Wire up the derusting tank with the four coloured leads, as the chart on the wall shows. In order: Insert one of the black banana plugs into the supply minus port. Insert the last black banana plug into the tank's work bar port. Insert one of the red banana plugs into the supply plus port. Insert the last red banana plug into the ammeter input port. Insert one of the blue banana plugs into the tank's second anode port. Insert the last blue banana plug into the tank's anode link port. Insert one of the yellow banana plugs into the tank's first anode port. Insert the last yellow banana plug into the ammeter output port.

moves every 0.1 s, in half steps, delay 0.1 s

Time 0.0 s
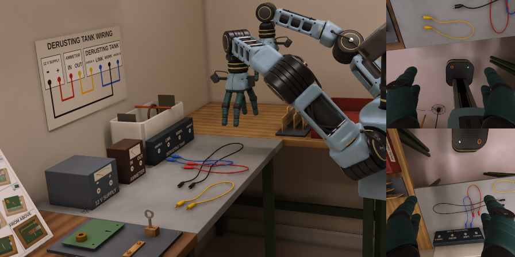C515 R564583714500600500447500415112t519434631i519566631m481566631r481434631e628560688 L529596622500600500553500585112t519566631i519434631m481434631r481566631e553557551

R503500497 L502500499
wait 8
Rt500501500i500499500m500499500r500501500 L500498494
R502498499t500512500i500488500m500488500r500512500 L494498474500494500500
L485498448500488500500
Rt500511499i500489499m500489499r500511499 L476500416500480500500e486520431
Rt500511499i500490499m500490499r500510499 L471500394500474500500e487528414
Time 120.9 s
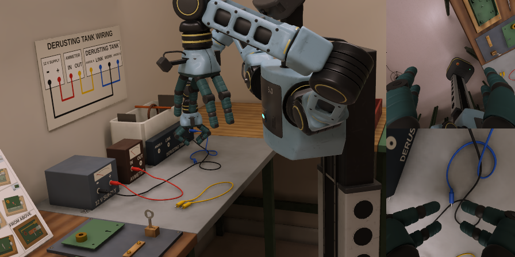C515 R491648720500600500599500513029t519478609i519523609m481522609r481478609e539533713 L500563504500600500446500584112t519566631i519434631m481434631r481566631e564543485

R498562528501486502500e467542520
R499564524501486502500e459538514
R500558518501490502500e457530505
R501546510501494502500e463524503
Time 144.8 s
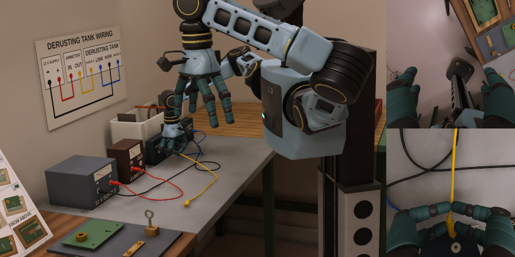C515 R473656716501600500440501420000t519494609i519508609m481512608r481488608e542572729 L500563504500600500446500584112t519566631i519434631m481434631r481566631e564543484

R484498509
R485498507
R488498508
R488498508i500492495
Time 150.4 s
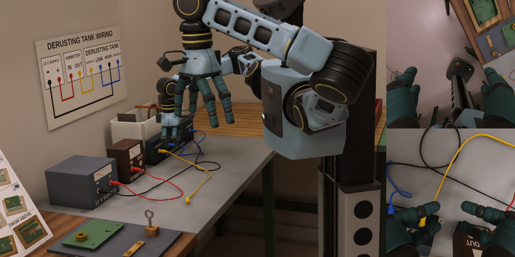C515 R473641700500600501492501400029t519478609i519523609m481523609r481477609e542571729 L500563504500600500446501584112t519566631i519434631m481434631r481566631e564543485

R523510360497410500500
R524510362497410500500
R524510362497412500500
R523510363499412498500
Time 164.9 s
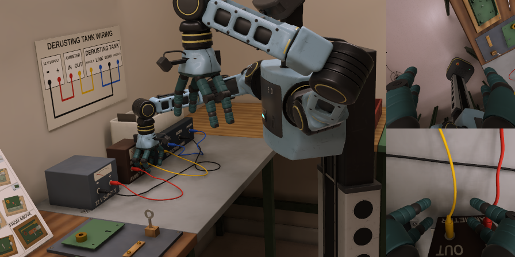C515 R451656688500600500454500411060t519462620i519538620m481536620r481462620e521596720 L500563504500600500446500584112t519566631i519434631m481434631r481566631e564543485

R509472495m500505500
R516452491
R525432489m500499500
R535420483
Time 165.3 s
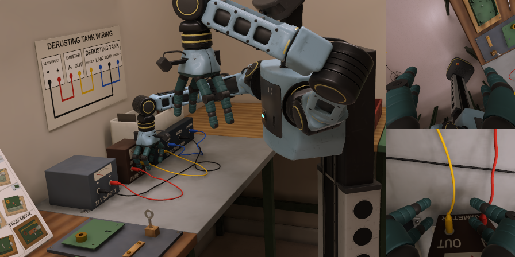C515 R452650687500600500454500411060t519462620i519538620m481540620r481462620e522592721 L499563504500600500446501584112t519566631i519434631m481434631r481566631e564543484

R547414478
R565414471m500499500
R581418463
R592420457
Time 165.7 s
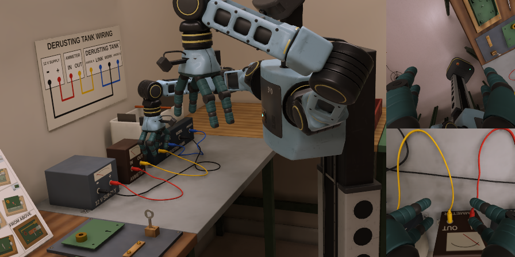C515 R459637684499600500454500411060t519462620i519538620m481539620r481462620e525588724 L500563504500600500446501584112t519566631i519434631m481434631r481566631e564543484

R596424456
R590430458
R578440465
R557458475
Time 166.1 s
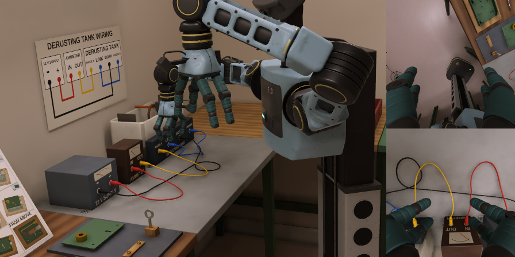C515 R477622675499600501454500411060t519462620i519538620m481539620r481462620e533578728 L500563504500600500446501584112t519566631i519434631m481434631r481566631e564543485

R531476487
hold
hold
hold
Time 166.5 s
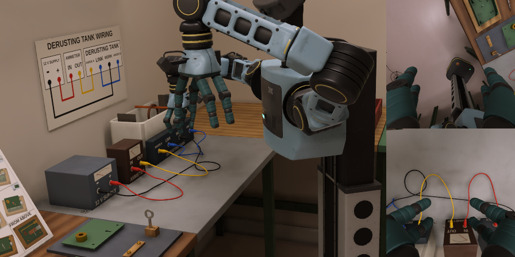C515 R482618673500600500454500411060t519462620i519538620m481539620r481462620e534577728 L500563504500600500446500584112t519566631i519434631m481434631r481566631e564543485

R503500500
hold
hold
hold
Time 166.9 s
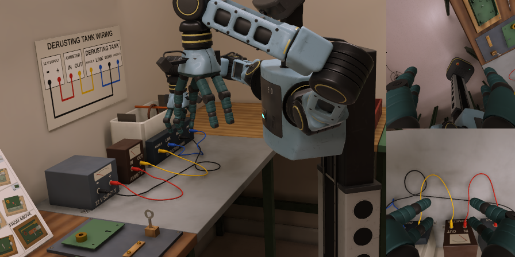C515 R482618673500600500454500411060t519462620i519538620m481539620r481462620e534577728 L500563504500600500446500584112t519566631i519434631m481434631r481566631e564543485

hold
hold
hold
hold
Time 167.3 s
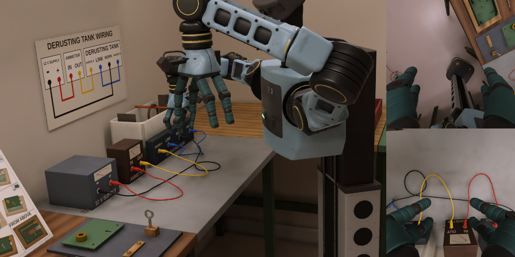C515 R482618673500600500454500411060t519462620i519538620m481539620r481462620e534577728 L500563504500600500446500584112t519566631i519434631m481434631r481566631e564543485

done
